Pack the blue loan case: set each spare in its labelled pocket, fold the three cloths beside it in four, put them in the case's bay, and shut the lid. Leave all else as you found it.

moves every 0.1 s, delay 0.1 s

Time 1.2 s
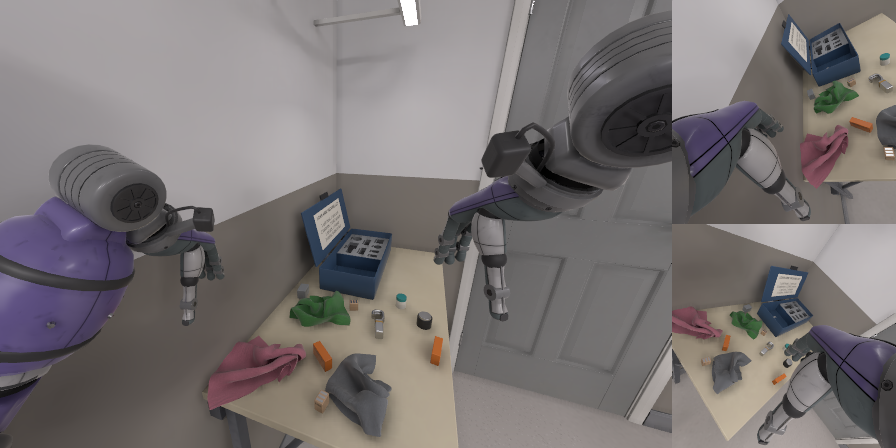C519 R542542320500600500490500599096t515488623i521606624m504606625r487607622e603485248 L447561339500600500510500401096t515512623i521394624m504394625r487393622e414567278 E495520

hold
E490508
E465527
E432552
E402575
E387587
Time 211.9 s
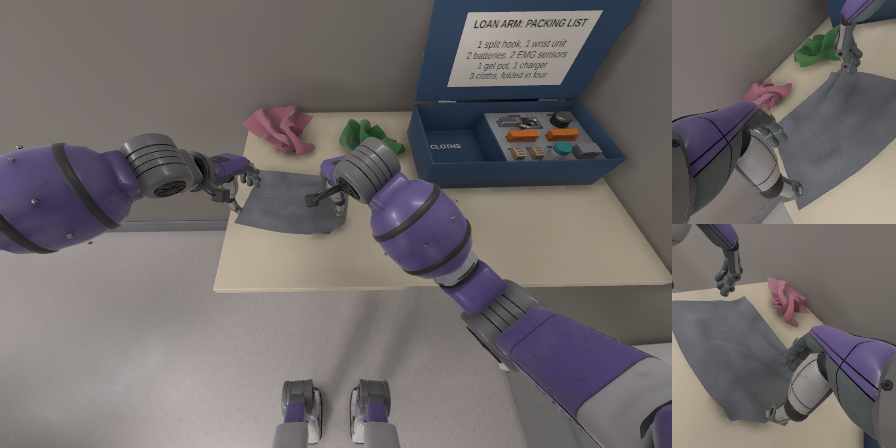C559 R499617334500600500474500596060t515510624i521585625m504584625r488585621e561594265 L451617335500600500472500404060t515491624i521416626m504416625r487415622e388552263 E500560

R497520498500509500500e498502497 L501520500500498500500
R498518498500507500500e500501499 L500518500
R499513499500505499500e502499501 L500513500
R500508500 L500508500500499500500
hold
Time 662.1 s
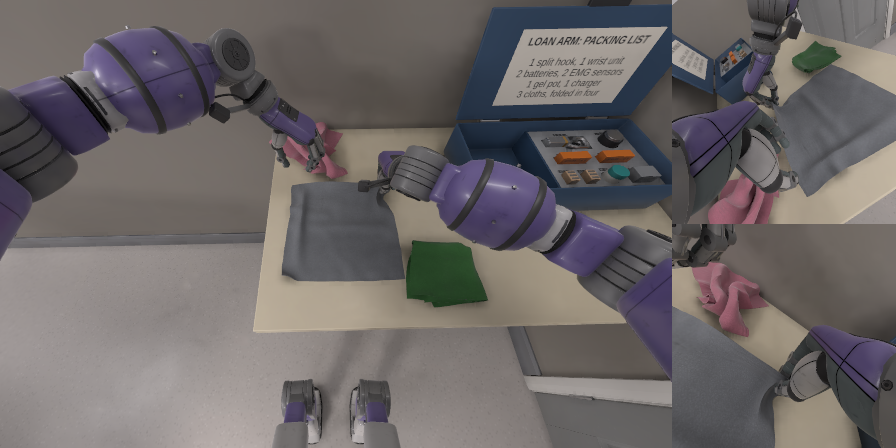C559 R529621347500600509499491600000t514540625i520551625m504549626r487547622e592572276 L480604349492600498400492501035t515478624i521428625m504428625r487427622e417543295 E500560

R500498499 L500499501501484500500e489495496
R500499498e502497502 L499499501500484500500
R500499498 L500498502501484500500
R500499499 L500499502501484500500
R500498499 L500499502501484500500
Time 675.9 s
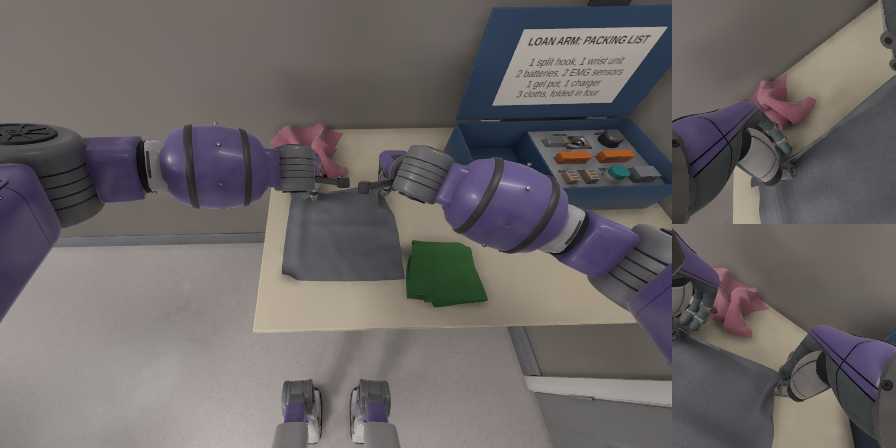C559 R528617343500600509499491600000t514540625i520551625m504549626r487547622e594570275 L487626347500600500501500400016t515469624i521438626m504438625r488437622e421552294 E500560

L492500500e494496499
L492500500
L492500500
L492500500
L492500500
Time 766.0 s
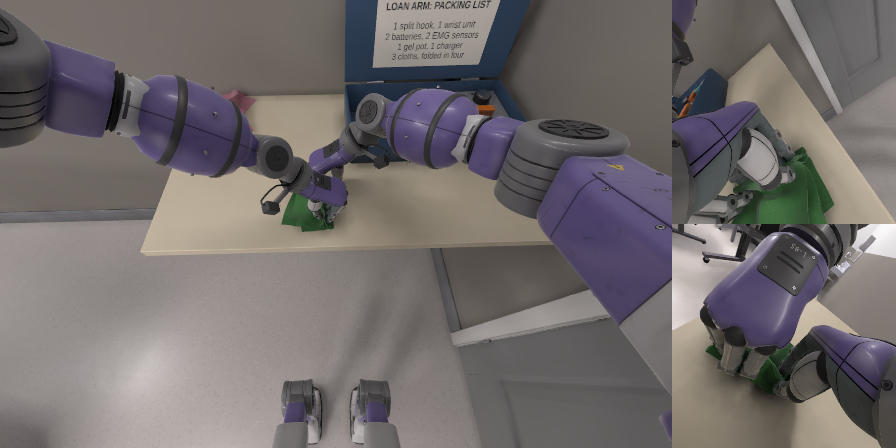C559 R495627350498600500400498492002t516538625i521557625m504554626r487550622e562554301 L497627330497600505400498491004t512473624i522454624m504454625r488452622e427528302 E500560

L499504499
R500505500
hold
hold
hold
R501504500
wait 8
R500502499 L499501499
R499498499 L498498499499501500500
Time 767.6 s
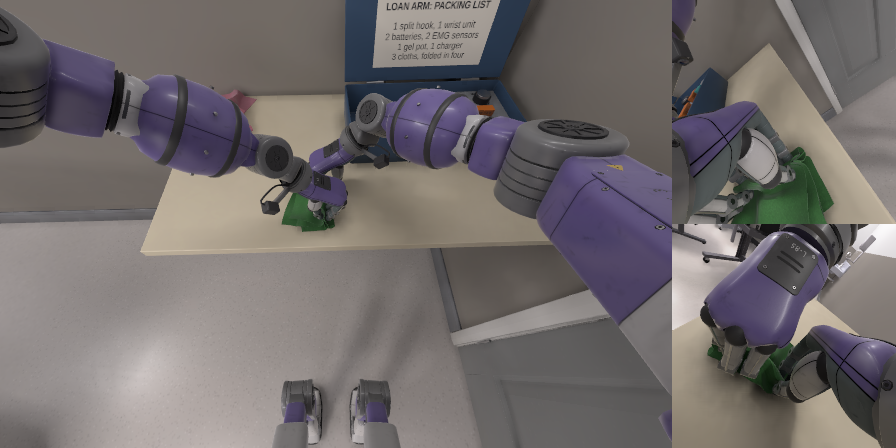C559 R494627350498600500400498492002t516539625i521557625m504554626r487550622e562554301 L496627329497600505400498492004t512472625i518453624m504453625r488452622e426527302 E500560

R498494500499501499500 L498493499
R498489500 L497488500500501499500
R498486500500501499500 L497485501500501499500
R499485500 L497485501500502499500
R499484500500501500500 L497484501
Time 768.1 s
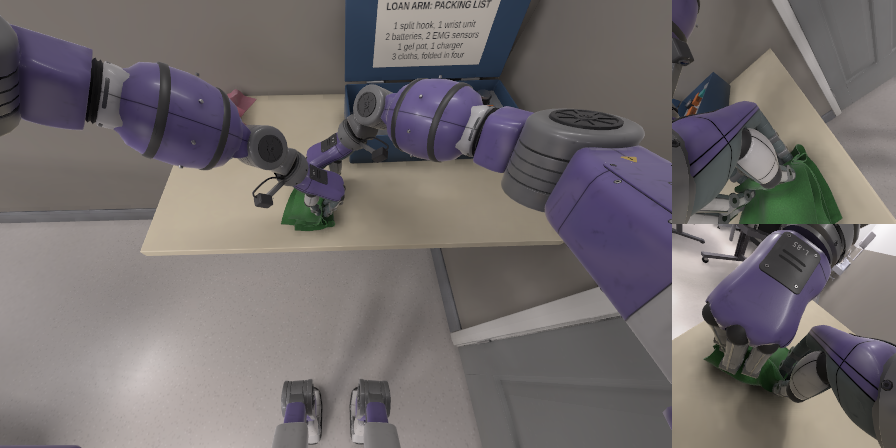C559 R494621349500600500400500494002t516539625i521557625m504555626r487550622e564551302 L495621329499600505400499494003t512472625i518453624m504453626r488453622e423524300 E500560

R499484500500502500500 L497484501
R498483501 L498484501500501500500
R499484501 L498485501499502499500
R499484501499501500500e503488502 L498484502
R499484501 L497485501
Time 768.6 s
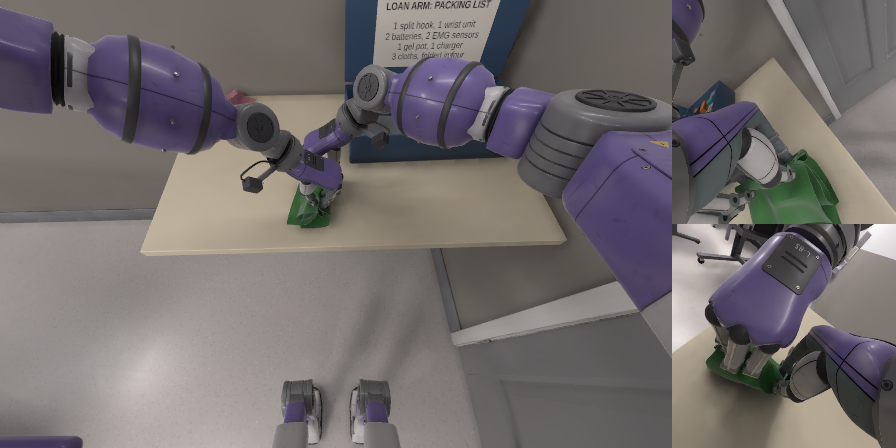C559 R493612350500600500400500496002t516539625i521557625m504555626r487550622e566546303 L494612330500600504400500496003t512472625i518453624m504453626r488453622e419520299 E500560

R500484501500501500500 L499484501500501500500t504480494
R500485501500501500500 L500485501
R501484502500501500500 L501484502500501500500
R502484502500501500500 L501484502
R503485502 L502485502500501500500
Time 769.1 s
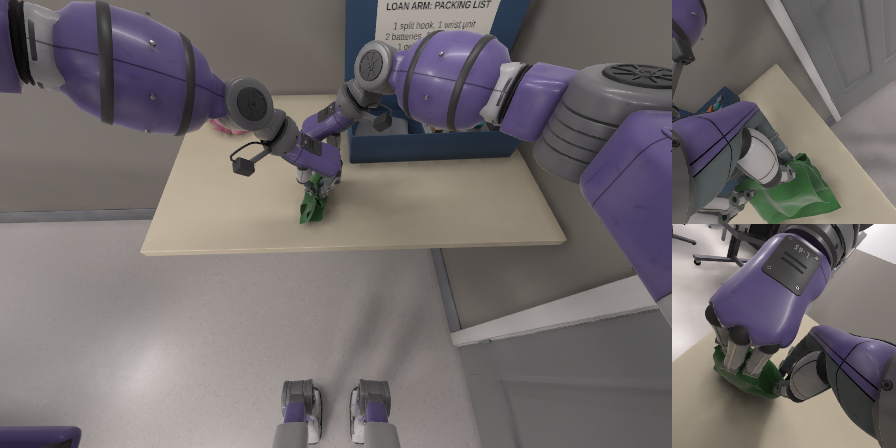C559 R493604350500600500400500498002t516539625i521557625m504555626r487550622e568541303 L494603331500600505400500498003t512472625i518453624m504453626r488453622e418515297 E500560

R503485502 L503485502
R503485502500501500500 L504485502
R503487501 L504487501
R503489501 L503489501
R502492502 L503492501500501500500
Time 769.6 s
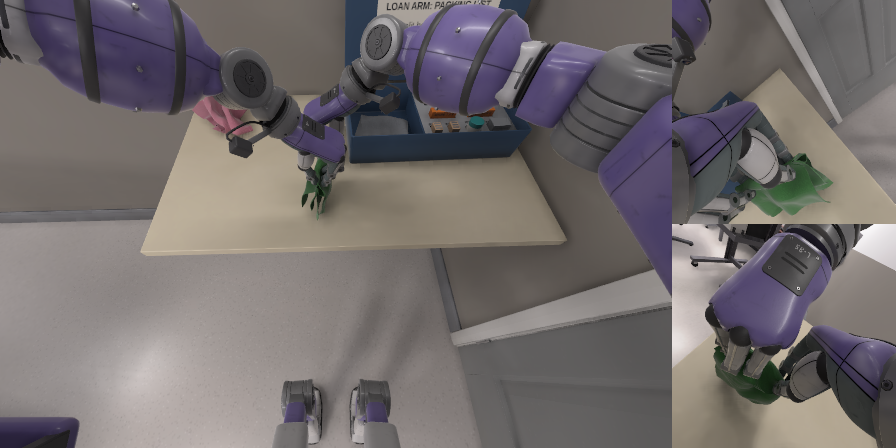C559 R495596351500600500400500499002t516539625i521557625m504555626r487550622e570537304 L495596332500600505400500499003t512472625i518453624m504453626r488453622e418511297 E500560

R501496501
hold
hold
hold
hold
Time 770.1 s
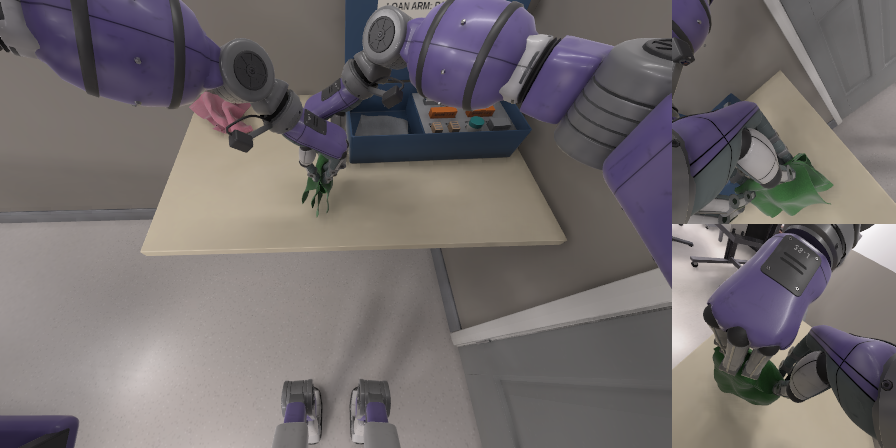C559 R495595352500600500400500499002t516539625i521557625m504555626r487550622e571537304 L496595332500600505400500500003t512472625i518453624m504453626r488453622e419510297 E500560

hold
hold
hold
hold
hold
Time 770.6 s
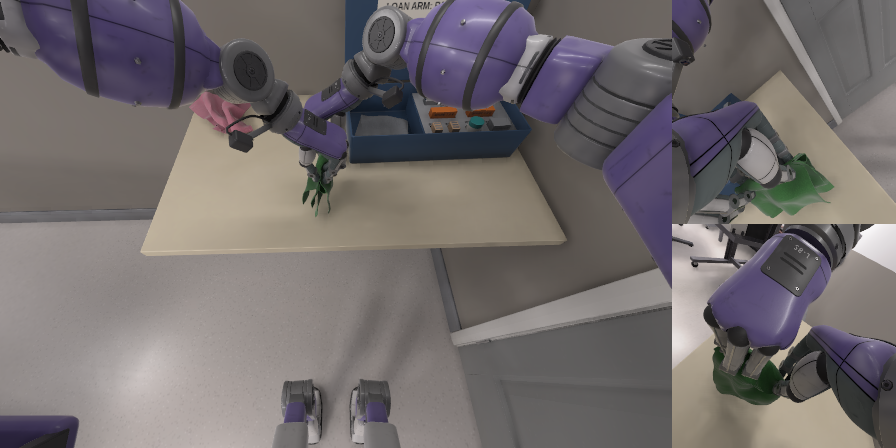C559 R495595352500600500400500499002t516539625i521557625m504555626r487550622e571537304 L496595332500600505400500499003t512472625i518453624m504453626r488453622e419510297 E500560

hold
hold
hold
hold
hold
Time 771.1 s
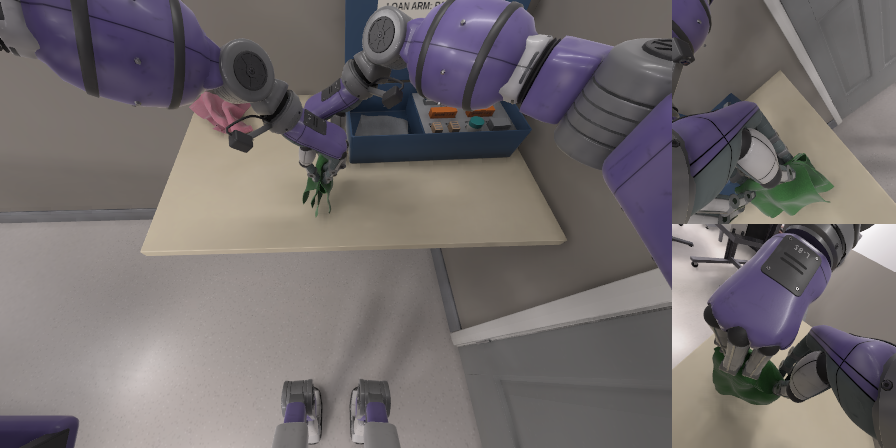C559 R495595352500600500400500499002t516539625i521557625m504555626r487550622e571537304 L496595332500600505400500499003t512472625i518453624m504453626r488453622e419510297 E500560

hold
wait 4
B502500500
B508500500
B520500500
B533500500
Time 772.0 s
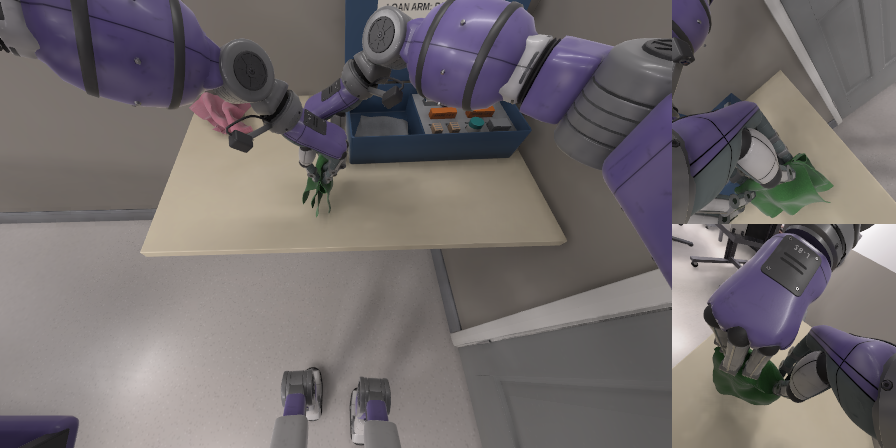C559 R495595352500600500400500499002t516539625i521557625m504555626r487550622e571537306 L496595332500600505400500499003t512472625i518453624m504453626r488453622e419510299 E500560

B545500500
B555500500
B561500500
B564500501
B564500501
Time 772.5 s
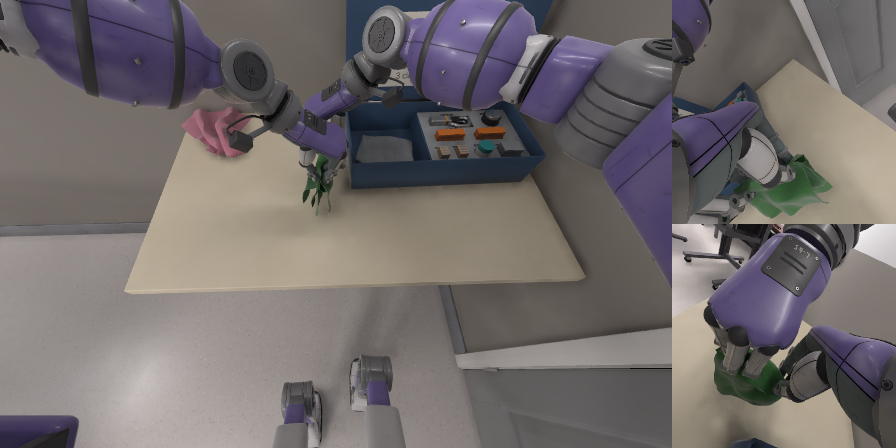C559 R495595352500600500400500499002t516539625i521557625m504555626r487550622e571537307 L496595332500600505400500499003t512472625i518453624m504453626r488453622e419510301 E500560

B559500500
B552500500
B544500500
B533500500
B520500500
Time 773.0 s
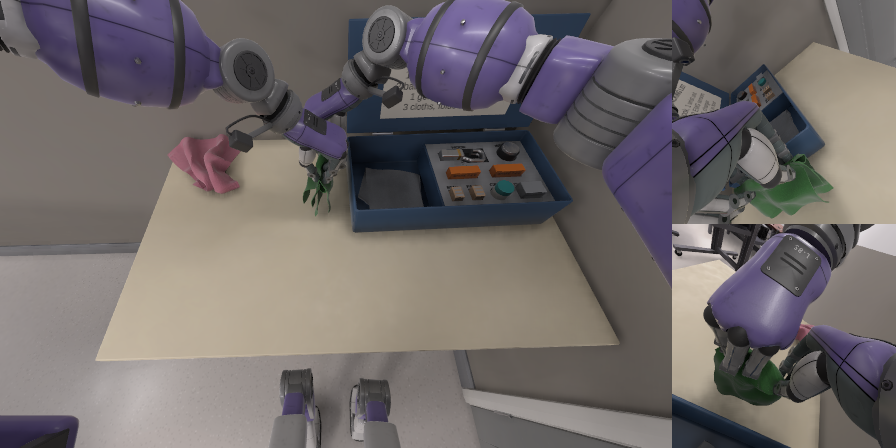C560 R495595351500600499400500499002t516539625i521557625m504555626r487550622e571537304 L496595332500600505400500499003t512472625i518453624m504453626r488453622e419510298 E500560

hold
hold
hold
hold
hold
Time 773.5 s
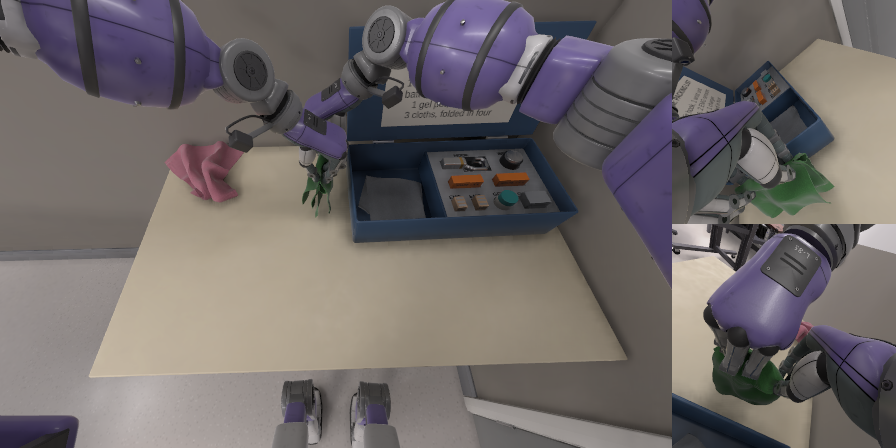C559 R495595352500600500400500499002t516539625i521557625m504555626r487550622e571537304 L496595332500600505400500499003t512472625i518453624m504453626r488453622e419510297 E500560

hold
hold
hold
hold
hold
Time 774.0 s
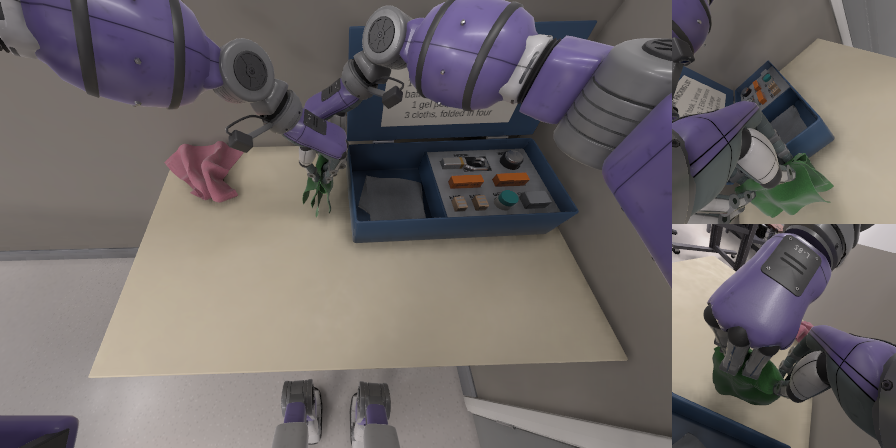C559 R495595352500600500400500499002t516539625i521557625m504555626r487550622e571537304 L496595332500600505400500499003t512472625i518453624m504453626r488453622e419510297 E500560

hold
hold
hold
hold
hold
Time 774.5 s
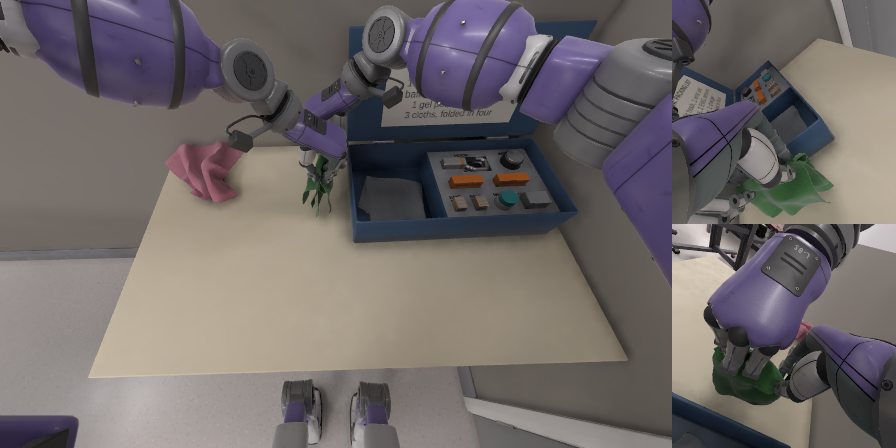C559 R495595352500600500400500499002t516539625i521557625m504555626r487550622e571537304 L496595332500600505400500499003t512472625i518453624m504453626r488453622e419510297 E500560

R503500500 L503500500
R506500500 L506500500
R510500500 L510500500
R512500500 L513500500
R514501500 L514501500
